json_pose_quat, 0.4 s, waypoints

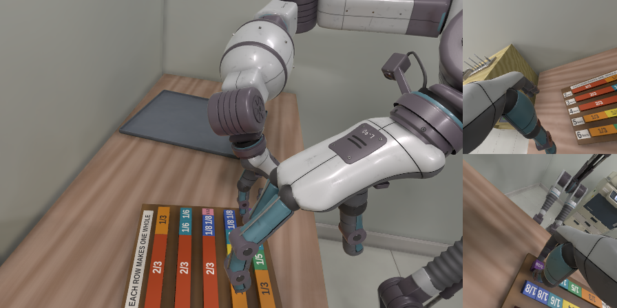R 598 -89 43, 19 0 -98, -98 9 -19, 9, tips 21 37 153, 23 79 155, 9 54 85. L 650 233 262, 0 0 -100, -98 -18 0, 119, tips 22 14 152, 30 -130 154, 6 -130 154. Base. Camera 799 489 543, -19 -84 -51, -98 15 13
{"right": {"position": [0.598, -0.089, 0.043], "rotation": [0.068, -0.672, 0.735, -0.065], "gripper": 0.009, "thumb": [0.021, 0.037, 0.153], "index": [0.023, 0.079, 0.155], "middle": [0.009, 0.054, 0.085]}, "left": {"position": [0.650, 0.233, 0.262], "rotation": [0.002, 0.767, -0.642, 0.001], "gripper": 0.119, "thumb": [0.022, 0.014, 0.152], "index": [0.030, -0.130, 0.154], "middle": [0.006, -0.130, 0.154]}, "base": [0.000, 0.000, 0.000]}

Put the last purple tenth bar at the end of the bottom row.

{"right": {"position": [0.602, -0.089, 0.040], "rotation": [0.017, -0.674, 0.738, -0.011], "gripper": 0.007, "thumb": [0.021, 0.038, 0.153], "index": [0.024, 0.079, 0.155]}, "left": {"position": [0.650, 0.233, 0.261], "rotation": [0.002, 0.764, -0.645, 0.001]}}
